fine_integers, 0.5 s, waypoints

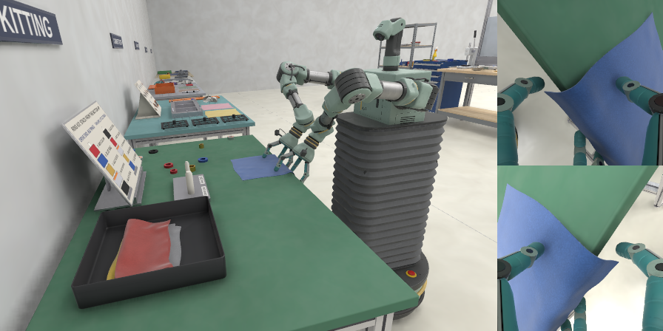R 535 -64 -22, 62 -1 -79, -79 1 -62, 103, tips 0 -60 147, 52 30 146, -52 30 147. L 532 103 -22, 61 0 -79, 79 -1 61, 103, tips 0 60 147, 51 -30 146, -52 -30 147. Base. Camera 928 1192 481, -19 -91 -37, -97 23 -5
53536,-6392,-2205,-18283,18540,-6374,10338,0,-5977,14660,5160,2998,14646,-5163,2980,14652,53160,10332,-2249,18552,18340,6369,10345,0,5980,14676,5145,-2994,14646,-5172,-3013,14690,0,0,0

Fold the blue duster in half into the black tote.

53449,-6327,-1782,-18269,18359,-6495,8691,0,-5377,14660,4332,2507,14643,-4337,2489,14649,53172,10205,-1731,18374,18192,6512,8813,0,5480,14676,4254,-2467,14642,-4522,-2581,14686,-19,-31,-1
